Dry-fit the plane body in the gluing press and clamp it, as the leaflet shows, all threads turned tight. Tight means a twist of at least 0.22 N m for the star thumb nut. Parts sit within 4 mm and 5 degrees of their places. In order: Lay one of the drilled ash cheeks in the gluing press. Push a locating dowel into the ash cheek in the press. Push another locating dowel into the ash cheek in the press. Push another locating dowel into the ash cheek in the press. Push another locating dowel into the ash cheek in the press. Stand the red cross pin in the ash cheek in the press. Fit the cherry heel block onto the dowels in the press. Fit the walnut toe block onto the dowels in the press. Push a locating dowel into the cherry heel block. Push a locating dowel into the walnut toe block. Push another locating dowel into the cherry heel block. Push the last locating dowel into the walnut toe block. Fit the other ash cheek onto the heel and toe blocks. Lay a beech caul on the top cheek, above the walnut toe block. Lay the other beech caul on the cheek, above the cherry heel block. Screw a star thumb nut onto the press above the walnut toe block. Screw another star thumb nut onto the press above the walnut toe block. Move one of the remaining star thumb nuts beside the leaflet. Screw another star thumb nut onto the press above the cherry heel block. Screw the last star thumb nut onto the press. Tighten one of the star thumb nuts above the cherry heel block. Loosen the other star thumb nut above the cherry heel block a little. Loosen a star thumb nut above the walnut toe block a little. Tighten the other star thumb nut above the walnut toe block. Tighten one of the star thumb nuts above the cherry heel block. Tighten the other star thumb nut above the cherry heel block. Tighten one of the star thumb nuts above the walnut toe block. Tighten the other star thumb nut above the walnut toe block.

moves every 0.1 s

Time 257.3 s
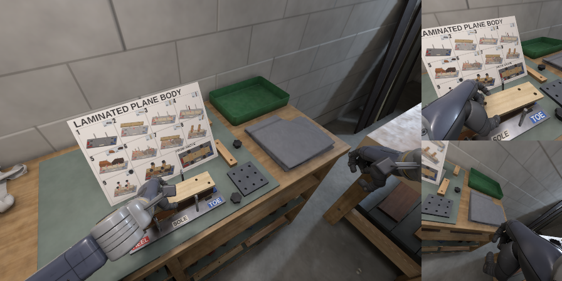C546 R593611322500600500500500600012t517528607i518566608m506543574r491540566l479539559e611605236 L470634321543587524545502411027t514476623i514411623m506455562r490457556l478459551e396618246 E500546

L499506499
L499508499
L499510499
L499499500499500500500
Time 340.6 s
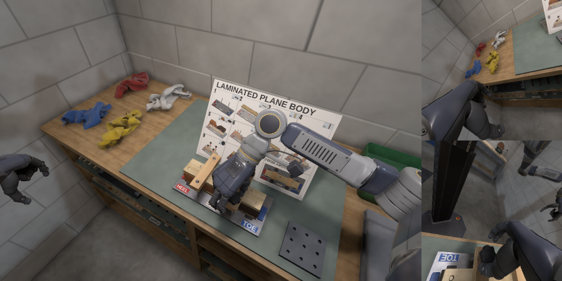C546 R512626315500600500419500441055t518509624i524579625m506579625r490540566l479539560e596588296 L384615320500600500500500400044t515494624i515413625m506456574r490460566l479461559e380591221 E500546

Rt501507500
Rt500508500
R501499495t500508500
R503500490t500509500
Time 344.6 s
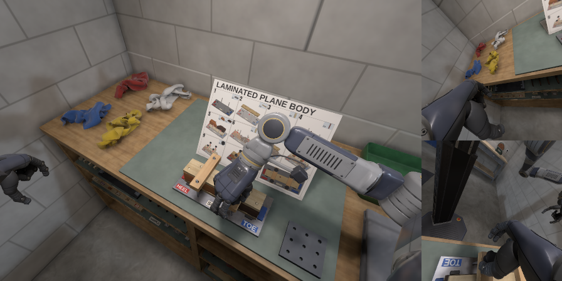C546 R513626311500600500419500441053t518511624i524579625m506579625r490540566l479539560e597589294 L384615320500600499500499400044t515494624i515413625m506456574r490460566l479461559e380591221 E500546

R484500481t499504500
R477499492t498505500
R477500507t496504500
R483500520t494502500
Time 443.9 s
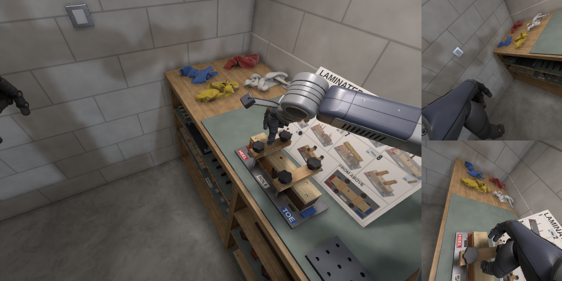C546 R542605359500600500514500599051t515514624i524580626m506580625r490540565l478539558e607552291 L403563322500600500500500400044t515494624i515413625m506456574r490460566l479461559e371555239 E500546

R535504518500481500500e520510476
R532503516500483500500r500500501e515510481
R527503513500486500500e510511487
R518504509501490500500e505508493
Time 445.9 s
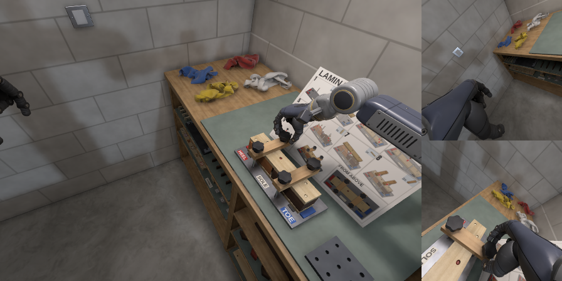C546 R558613365500600500449500586038t515517625i524569626m506570625r490540566l478539559e616567279 L403563322500600500500500400044t515494624i515413625m506456574r490460566l479461559e371555239 E500546

R500499499500498500500i500499500m500495500
R501499498500513500500t500502500i500497500m500499500
R501499498500526500500t501513498i499493498m500495498r500500499l501500499
R501499498500531500500t502528493i498485495m499488494r500500497l501500497
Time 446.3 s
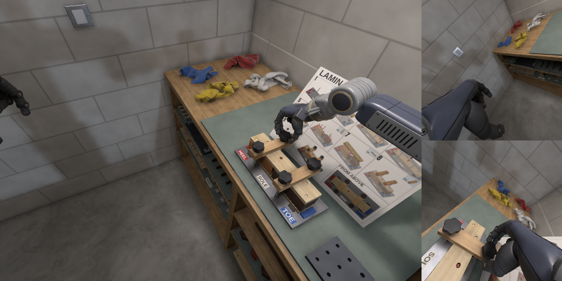C546 R558613365499600500463500593033t515520624i524566626m507569626r490540566l478539559e616564279 L403563322500600500500500400044t515494624i515413625m506456574r490460566l479461559e371555239 E500546

R502500499500533499500t504539486i497479492m499480491e496482508
R502499499500533499500t506540483i497478491m499477489r500500497l501500497
R502499499500531500500t507541482i496477491m498475489r500500497
R502499499500520500500t507540483r500500497l500500498
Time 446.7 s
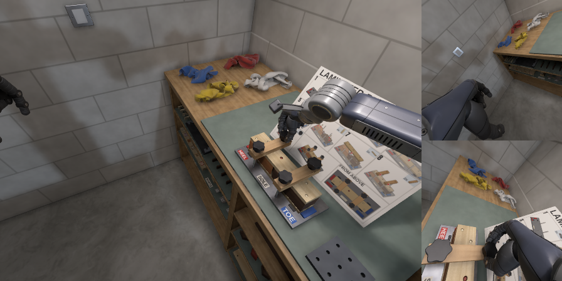C546 R558612365499600500509500600028t513524624i524564625m507569625r490540562l479539556e613558283 L403563322500600500500500400044t515494624i515413625m506456574r490460566l479461559e371555239 E500546

R502499498t508540483r500500497l500500498
Rm503479490r500500497l500501498
R502499498
R501499498500502500500t505540482i498475490r500501498l500501498
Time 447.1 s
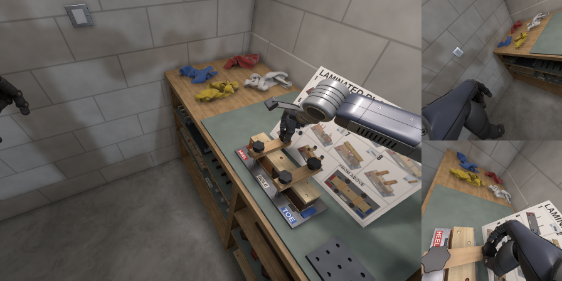C546 R558612365500600500516500599027t516524624i522565625m505566625r490540559l479540553e612558284 L403563322500600500500500400044t515494624i515413625m506456574r490460566l479461559e371555239 E500546

R500499498500513500500e492494510
R499499498500525500500
R499499498500532500500r499501499l500501499
R500499498500533500500e479497524
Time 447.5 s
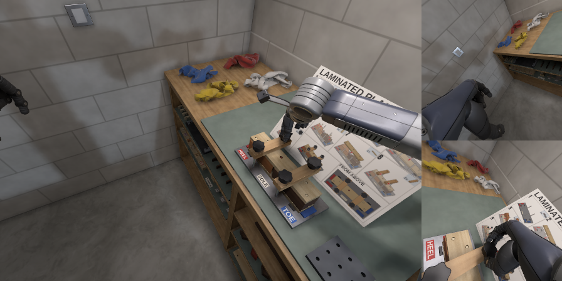C546 R558612365500600500546500589027t511524623i525564625m507568625r490541557l478541551e608555290 L403562322500600500500500400044t515494624i515413625m506456574r490460566l479461559e371555239 E500546

R500499498500533500500
R500499498500533500500t511540483i496477491m498477490r500501499
R500499498499532500500e473501523
R500499498499532500500
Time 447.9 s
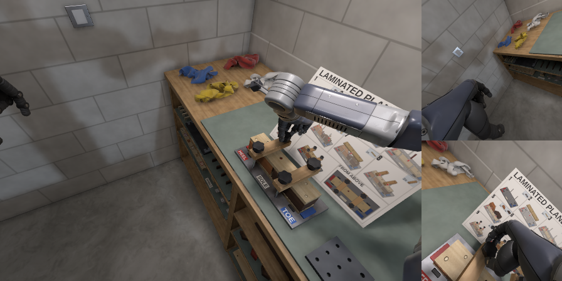C546 R558613365500600500582500557026t510524623i526564625m505567625r490542556l478542551e598556300 L403563322500600500500500400044t515494624i515413625m506456574r490460566l479461559e371555239 E500546

R500499498500533500500e472502520
R500499498500531500500t512540482i493477490r500501500e475495516
R499499498500519500500
hold
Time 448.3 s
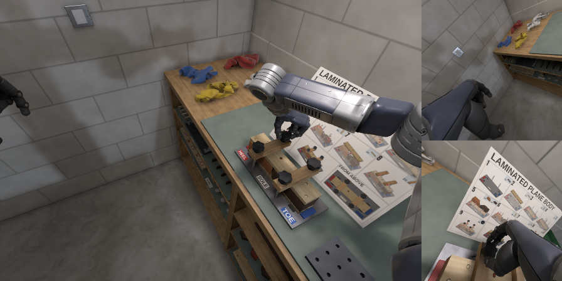C546 R559613365500600500598499520026t512524624i522565625m504566625r490543556l478542551e589556306 L403563322500600500500500400044t515494624i515413625m506456574r490460566l479461559e371555238 E500546

hold
hold
Rt506531488i499480493m501485493
Rt501511497i500493498m501495498
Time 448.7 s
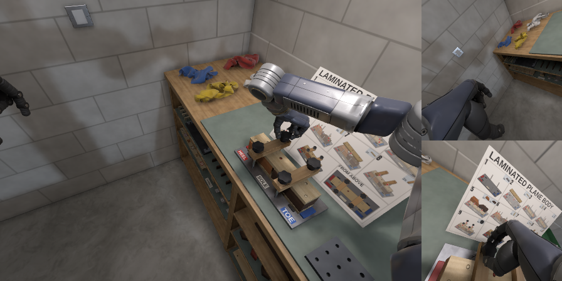C546 R558613365500600500598499519027t515524624i522566626m504565625r490543556l478542551e588556306 L403563322500600500500500400044t515494624i515413625m506456574r490460566l479461559e371556238 E500546

Rt499499500i500501500m500501500
Rt499498500i499502500m500502500
Rt499497500i499502500m500503500
Rt500496500i499503500m500503500
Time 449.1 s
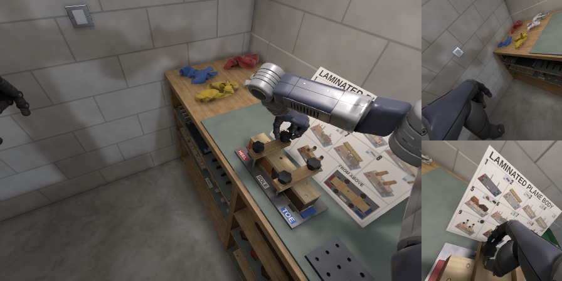C546 R558613365500600500598500519033t514522624i522570626m503569625r490543556l478542551e588556307 L403563322500600500500500400044t515494624i515413625m506456574r490460566l479461559e371556239 E500546

Rt500491500i500510499m501511499r500498503l500499504
Rt501493500i501511499m502512499r500497504l500499503
Rt501496501i502506500m502507500r500498507l501498506
Ri501500500m502500500l500500503
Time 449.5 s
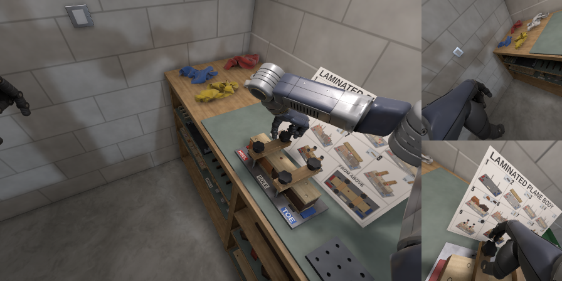C546 R558613365500600500598500519052t515514624i523580625m506580625r490540562l479540556e588556307 L403563322500600500500500400044t515494624i515413625m506456574r490460566l479461559e371556239 E500546

R502498499t500501500i501498500r500500504l500500503e499495500
R501490499t500501500r500500502l500500502e497485500
R500482498500499500500r500500502e497479499
R496483495500495500500e500482497
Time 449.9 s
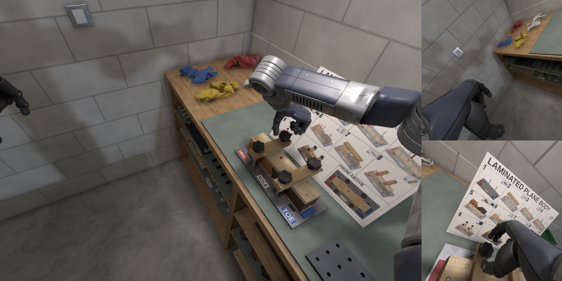C546 R558609365500600500598500520049t515515624i524579625m506579625r490540565l478540558e588550306 L403563322500600500500500400044t515494624i515413625m506456574r490460566l479461559e371555239 E500546

R493489492500490500500l501500501
R487493489500483500500
R481496486500477500500l500499501
R474499484500472500500
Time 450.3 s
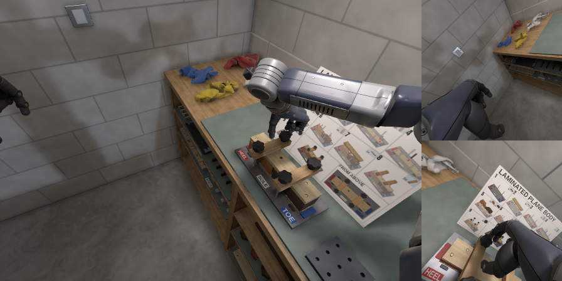C546 R551605360500600500588500548049t515515624i524579625m506579625r490540566l479539560e591546304 L403563322500600500500500400044t515494624i515413625m506456574r490460566l479461559e371555239 E500546

R468501483500469501500e504496496
R467502485500472501500e502496498
R471503488500477500500e499500501
R479505492500485500500e498502502
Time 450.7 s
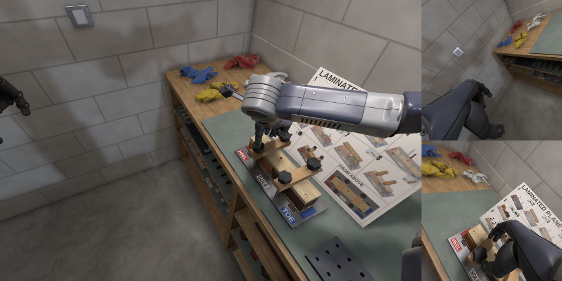C546 R538607355500600500565500576049t515515624i524579625m506579625r490540566l478539560e592545303 L403563322500600500500500400044t515494624i515413625m506456574r490460566l479461559e371555239 E500546

R488507495500491501500
hold
R500501499
R501500499500500500500
hold
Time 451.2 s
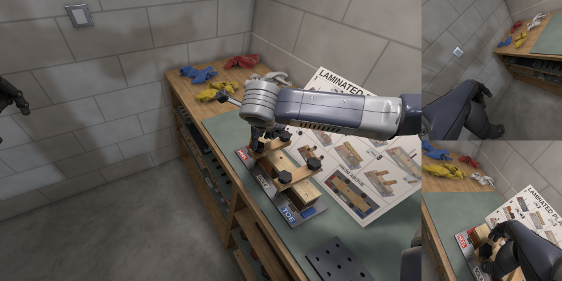C546 R535608354500600500559500581049t515515624i524579625m506579625r490540566l478539560e592546303 L403563322500600500500500400044t515494624i515413625m506456574r490460566l479461559e371555239 E500546

R501500499t500504500i500496500m500497500
R502504499t500505500i500495500m500496500
R502508499t500505500i500495500m500496500
R502509499t500504500i500495500m500496501
